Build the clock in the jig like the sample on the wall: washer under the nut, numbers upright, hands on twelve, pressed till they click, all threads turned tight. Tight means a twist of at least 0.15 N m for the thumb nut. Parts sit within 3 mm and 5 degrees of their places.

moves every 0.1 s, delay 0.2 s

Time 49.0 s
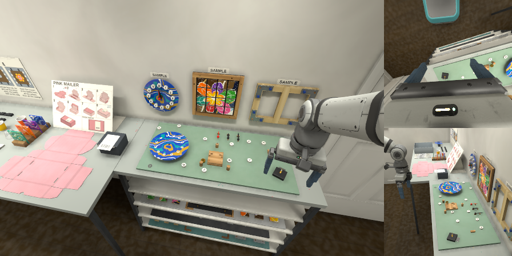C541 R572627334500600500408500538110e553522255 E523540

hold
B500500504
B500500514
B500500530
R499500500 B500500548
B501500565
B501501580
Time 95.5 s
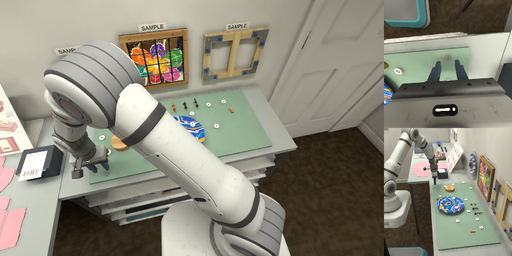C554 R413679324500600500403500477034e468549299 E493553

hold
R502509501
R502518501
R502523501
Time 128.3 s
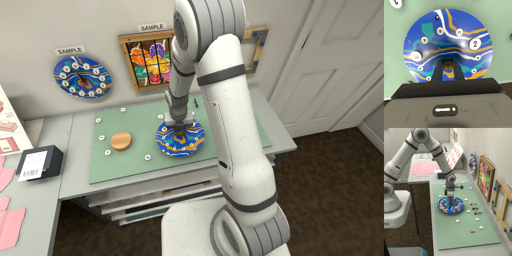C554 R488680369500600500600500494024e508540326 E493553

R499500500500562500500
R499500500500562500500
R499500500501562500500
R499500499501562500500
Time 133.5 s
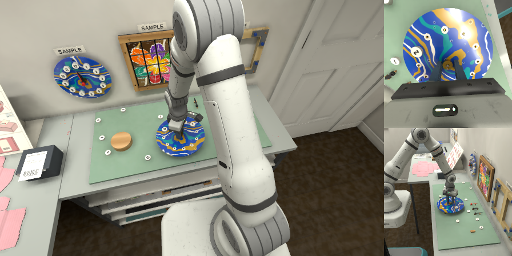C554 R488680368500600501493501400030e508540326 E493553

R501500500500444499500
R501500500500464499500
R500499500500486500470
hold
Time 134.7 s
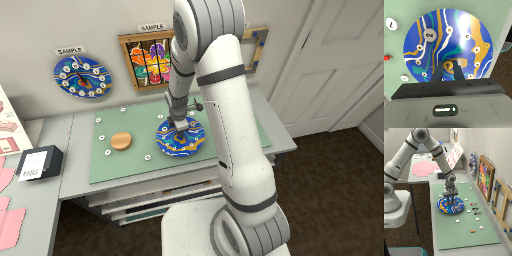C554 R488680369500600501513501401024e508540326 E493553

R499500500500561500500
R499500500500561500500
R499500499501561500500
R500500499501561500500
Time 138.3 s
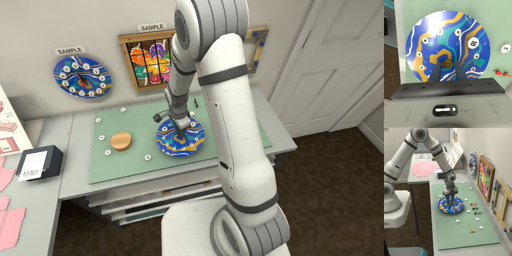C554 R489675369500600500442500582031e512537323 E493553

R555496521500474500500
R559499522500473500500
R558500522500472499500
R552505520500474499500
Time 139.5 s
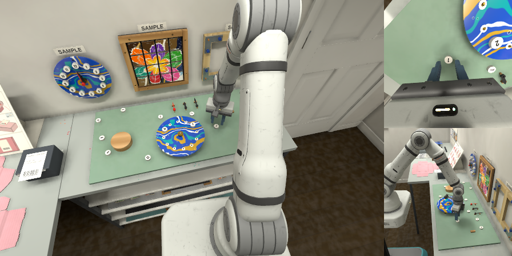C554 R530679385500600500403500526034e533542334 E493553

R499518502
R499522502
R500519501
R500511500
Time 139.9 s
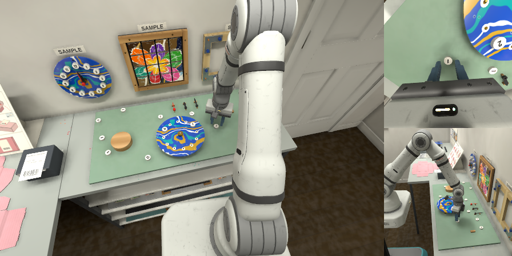C554 R530684385500600500403500526034e533546338 E493553

R500504500
R500500500
R500500500501500500466
hold
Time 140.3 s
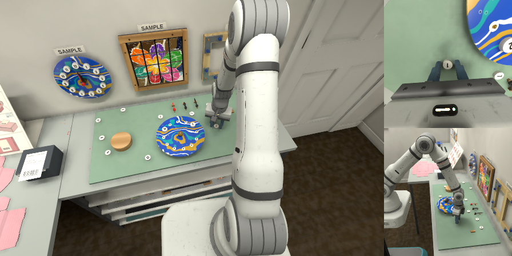C554 R530688386500600500403500526034e533548340 E493553

hold
hold
hold
hold
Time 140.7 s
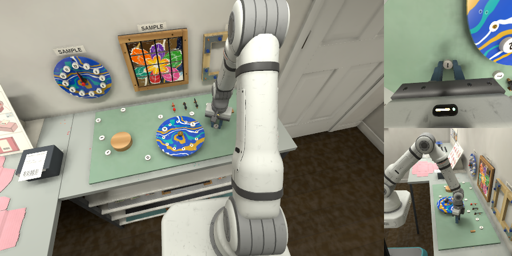C554 R530688386500600501403500526023e533548340 E493553

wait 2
R500491499
R499482499500499500500
R493471500500496500500
R484466501500492500500
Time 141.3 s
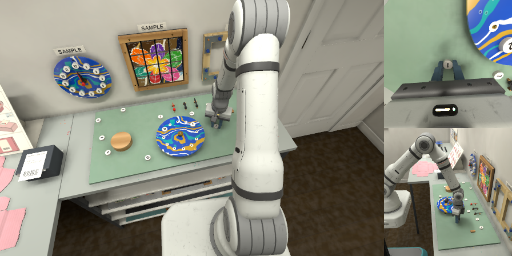C554 R530685386500600501403500526023e533545337 E493553

R468474501500484500500
R454486501499477500500
R446496502499473500500
R446499502500473500500
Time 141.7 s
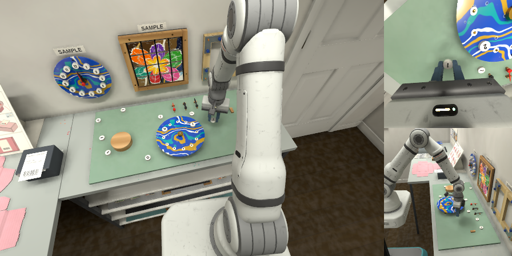C554 R521674386500600501400500510023e526540332 E493553

R452500501500476500500
R460501501500480500500
R473505501500487501500
R485508501500493501500
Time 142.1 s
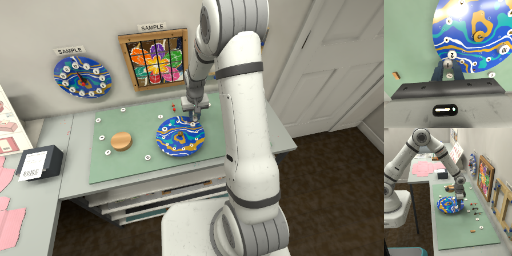C554 R500674386501600500404501473023e516542331 E493553

R495507500500497500500
hold
R500499500
R500499500
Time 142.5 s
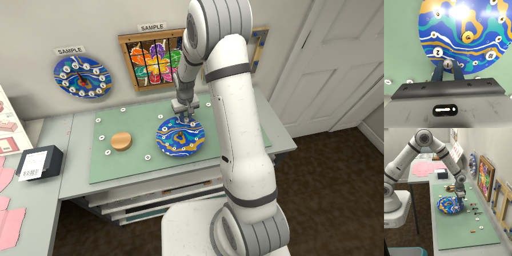C554 R494677386500600500407500464023e513544333 E493553

hold
R499502501
R499505501
R499507501
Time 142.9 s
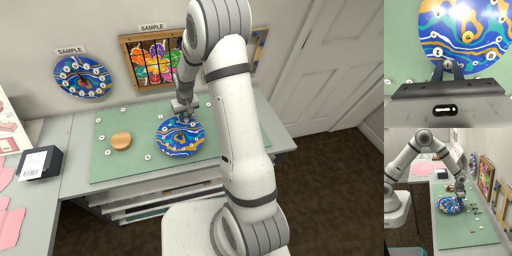C554 R494676387501600500407501464023e513544333 E493553

R500507500
R500505500
hold
hold
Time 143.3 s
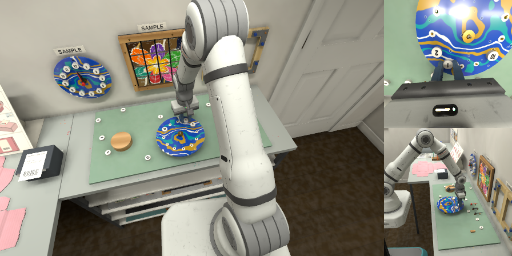C554 R494679387501600500407501464023e512546334 E493553

hold
R500499500500499500510
R500499500500499500506
hold
hold
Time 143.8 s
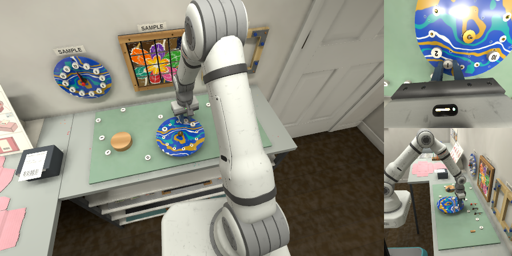C554 R494679387501600500407501463029e512546334 E493553

hold
hold
R499490500500501500500
R495481502500503500500
R481479507500510501500
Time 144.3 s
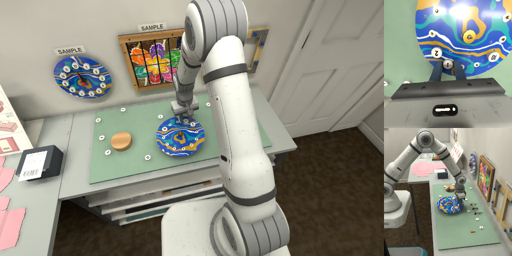C554 R494679387501600500407501463029e513545334 E493553

R464485514500518500505
R451493520500524500500
R445498522500527500500
R447503520500527501500
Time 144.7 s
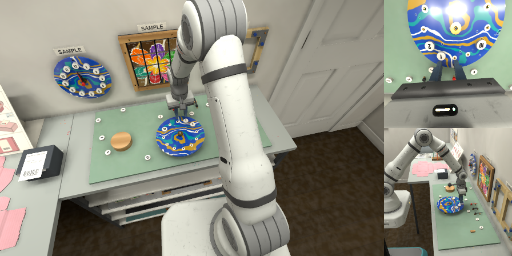C554 R483672391500600500402500481030e507546333 E493553

R454507517500523501500
R471515511500515500500
R487519505
R497514501501502501500
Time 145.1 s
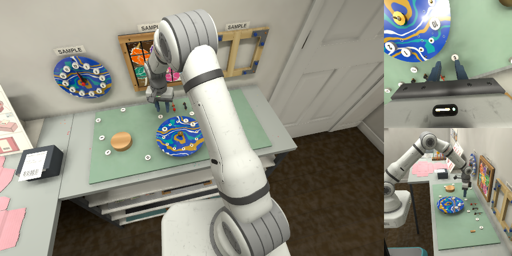C554 R463674399500600500401500516034e497556337 E493553

hold
hold
hold
R501510501
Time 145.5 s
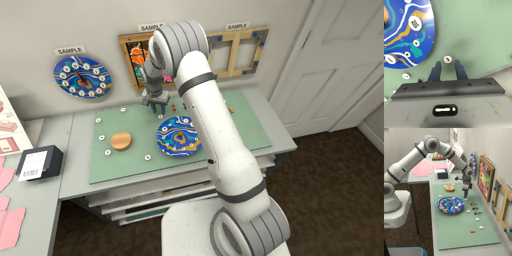C554 R461678399500600500402500519034e496558339 E493553

R501519501
R501524501
R500521500
R500512499
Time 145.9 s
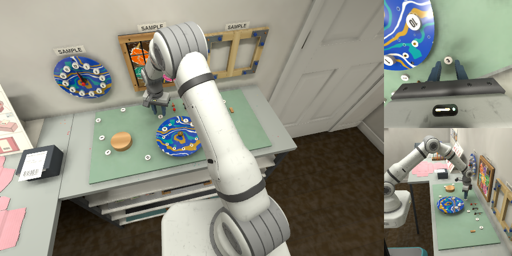C554 R461683400500600500402500519034e495562341 E493553

hold
hold
R500500500499500500466
hold
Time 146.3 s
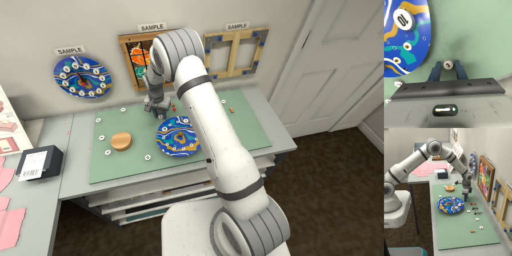C554 R461688400500600500402500519034e495563342 E493553

hold
R500499500
hold
hold
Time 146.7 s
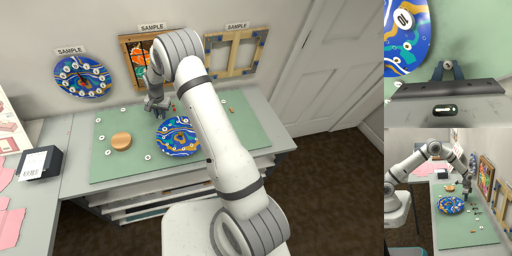C554 R461688400500600499402500519022e495564342 E493553

hold
R500490500
R501478499500498500500
R505467496500489500500
R511464493500480499500
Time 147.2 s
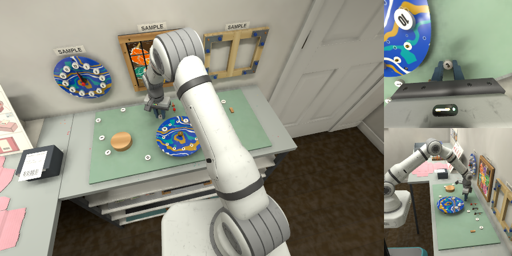C554 R461685400500600500402500519022e496561340 E493553

R517475490500469499500
R520490487500461500500
R522499486499457500500
R523499487499457499500
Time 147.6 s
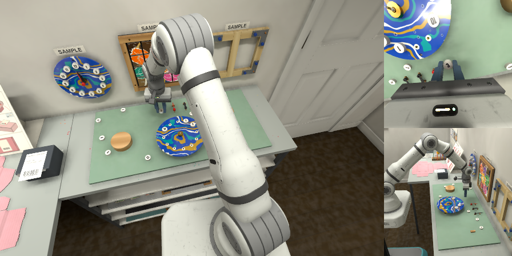C554 R466674397500600500401500485022e500552336 E493553

R523500486500457499500
R522500486500456500500
R522500486500456500500
R522500487500456500500
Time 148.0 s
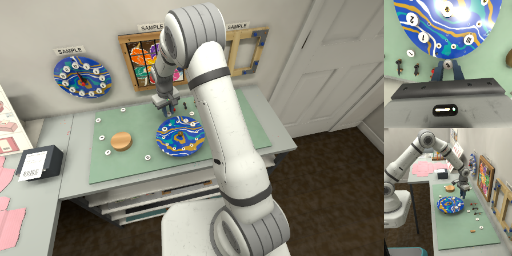C554 R476674391500600500428500430022e505547333 E493553

R522500487499456499500
R523500486499457499500
R522500486500457500500
R522499486500456500500
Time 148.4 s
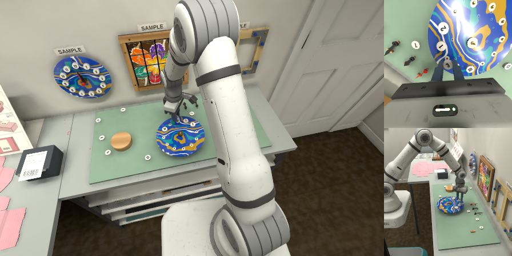C554 R485674386501600500484500401022e510543330 E493553

R522499486500456499500
R522500487500456499500
R522500487499457500500
R522500487499457500500
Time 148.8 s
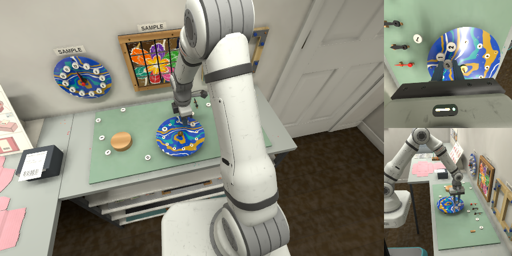C554 R494674380501600500545500410022e514539328 E493553

R521500487500458500500
R519501488500462500500
R514504491500473500500
R509508495500484499500
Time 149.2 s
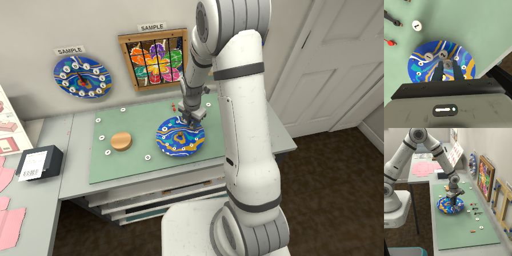C554 R503674375500600501588500452022e519537325 E493553

R504507498500492499500
R501503499
hold
hold
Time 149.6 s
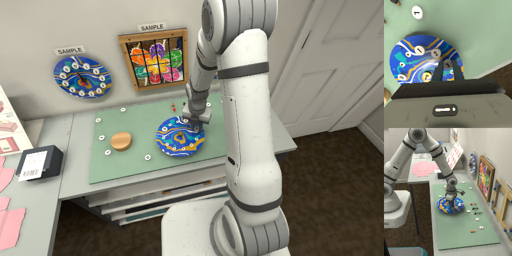C554 R507676373501600501596499472022e520537326 E493553

R500502500
R500505500
R500507501
R500508501
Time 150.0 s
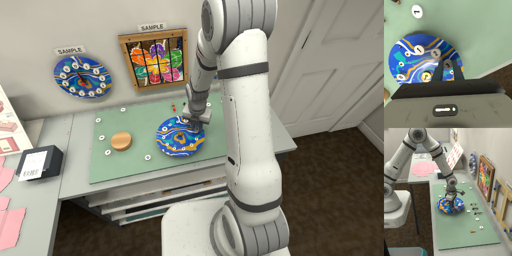C554 R507677373501600501596499472022e519538327 E493553

hold
hold
hold
R500500499500500501510
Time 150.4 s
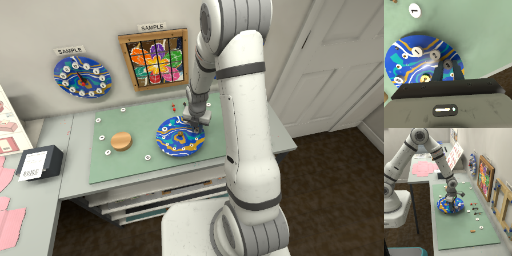C554 R507679373501600501596499472022e519539329 E493553

R500500500500500501507
R500500500
hold
hold
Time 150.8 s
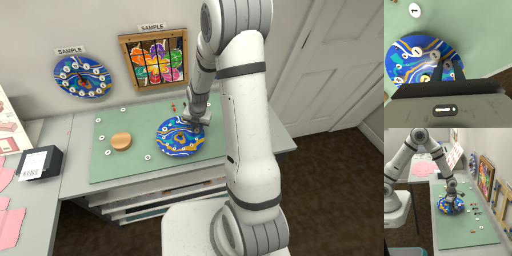C554 R507679373500600501596500472030e519539329 E493553

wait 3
R500490500
R498480499500502500500
R488475497500511500500
R476477494500522500505
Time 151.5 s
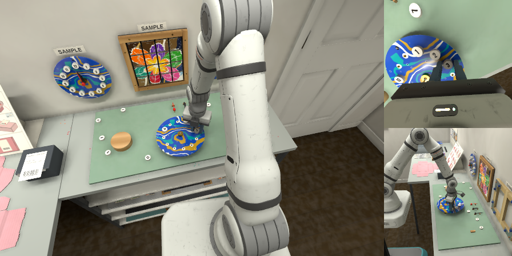C554 R507677373500600501596500471029e520537326 E493553

R464486492500533500500
R457494490500539500500
R454499490499542500500
R453500490500543500500
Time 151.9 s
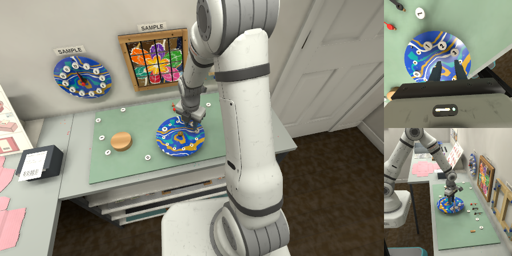C554 R496669370500600501580500440034e514534320 E493553

R454500489500544501500
R454500489500543501500
R455500490500543501500
R454500490500543500500
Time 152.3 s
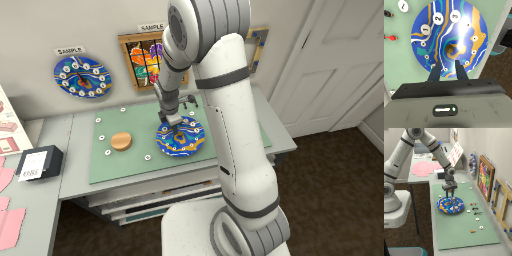C554 R476669366501600500530500405034e504536318 E493553

R454500489500543501500
R454500490500543501500
R455499490500544501500
R454500490500544500500
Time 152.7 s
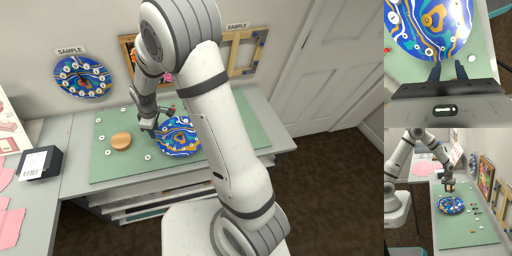C554 R457669361500600500470500405034e494539316 E493553

R454500489500543500500
R454500489500543501500
R455499490500543501500
R455499490500543501500
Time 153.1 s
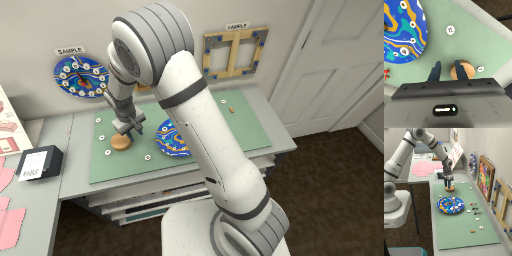C554 R438669357501600500420500440034e485544313 E493553

R454500490500543501500
R455501490500542500500
R461509491500537500500
R469518493501529501500
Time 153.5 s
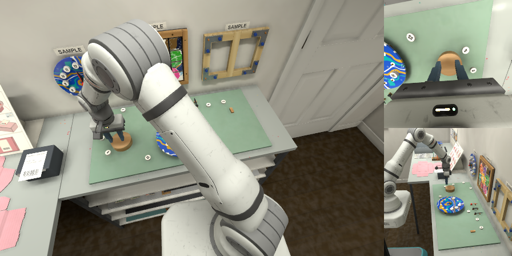C554 R419669352500600500400500497034e475550311 E493553

R482524496501518501500
R493523498
R499515500
R500505500
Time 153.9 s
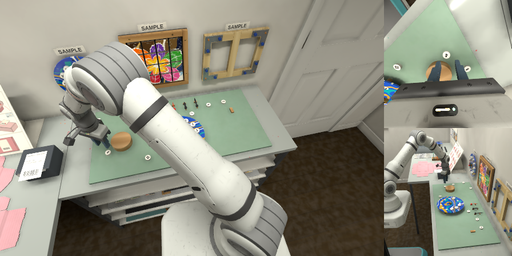C554 R408677350500600500405500532034e468558312 E493553

hold
hold
R503508497499500500500
R505516495
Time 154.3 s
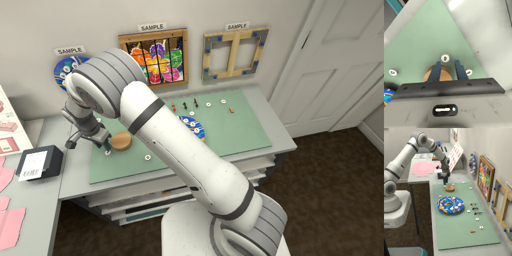C554 R408679350500600500405500532034e467558312 E493553

R504521496
R502519498
R500512499
hold
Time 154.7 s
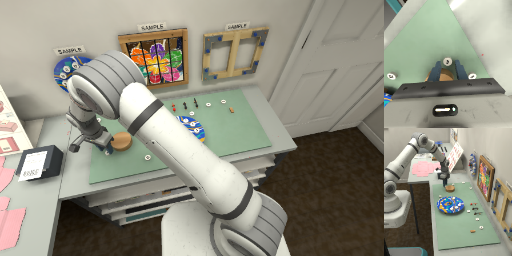C554 R410686348500600500405500532034e465562313 E493553

hold
R500499500500500500466
hold
hold
hold
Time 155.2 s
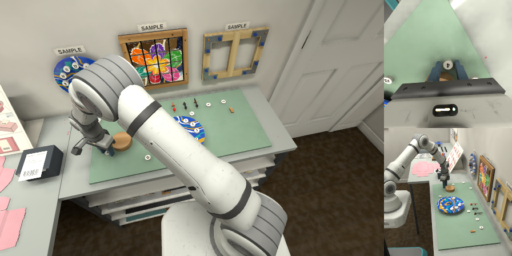C554 R410688348500600500405500532034e465562314 E493553

hold
hold
hold
hold
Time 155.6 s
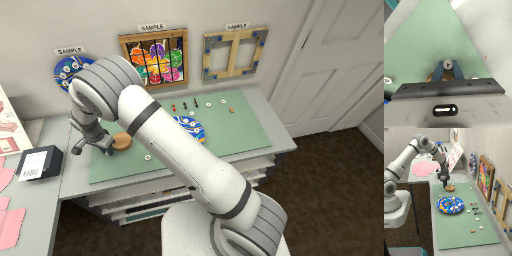C554 R410688348500600500405500532022e465562314 E493553

R501490500
R502478500
R509464501500498500500
R518460502500496500500
R537471505500492500500
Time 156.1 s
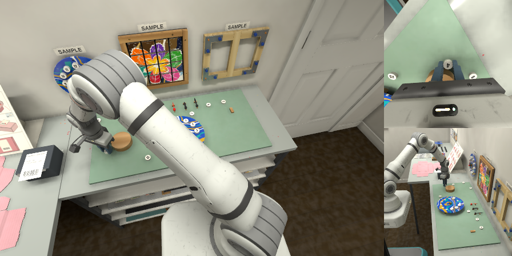C554 R411680348500600500405500531022e469557312 E493553

R554488508500489500500
R562499509500486499500
R563500509500486499500
R563500508500486499500
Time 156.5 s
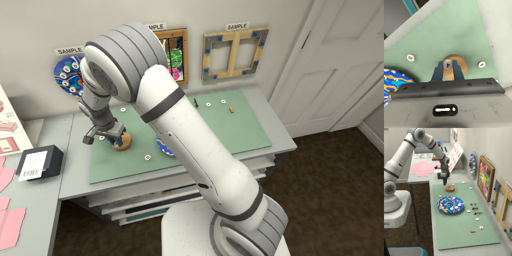C554 R430672351499600500401499517022e481545312 E493553

R563500508500486500500
R563500509500486499500
R563500509500486499500
R563500509500486499500
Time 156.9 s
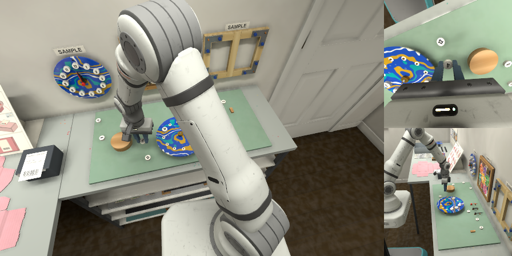C554 R456672355499600500400499497022e494538314 E493553

R563500509500486499500
R563500509500486499500
R562500509500486500500
R560500508500487500500
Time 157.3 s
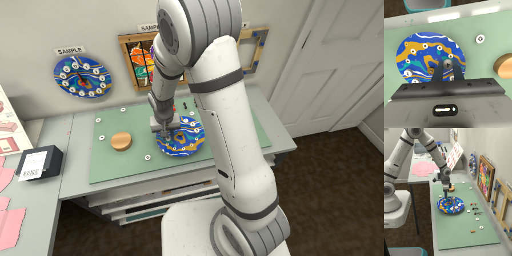C554 R483672359500600500403500477022e508534317 E493553

R555501508500488499500
R539507506500491499500
R521513504500495499500
R507511502
